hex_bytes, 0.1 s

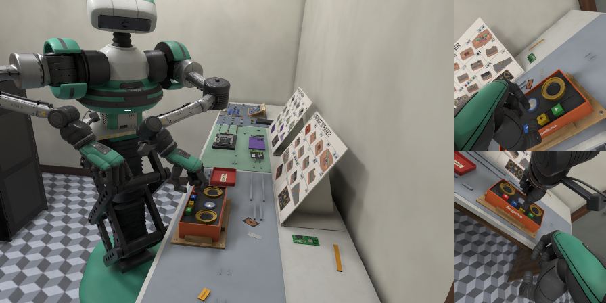R -290 419 743, 0 100 0, 99 0 -15, 10, tips 18 29 107, 18 64 108, 6 44 74, -10 41 66, -21 39 60. L -81 448 782, 10 99 -2, -99 10 9, 9, tips 18 -30 106, 18 -64 108, 7 -44 73, -10 -41 64, -22 -40 58. Base. Camera 1347, 2 37 93, 100 -5 0

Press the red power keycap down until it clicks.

800800800800800800E5A80080080080080080080080080080080080080080080072080C7EC8A47FF804E758008008008008008008008008008007FF80C800800800800800800
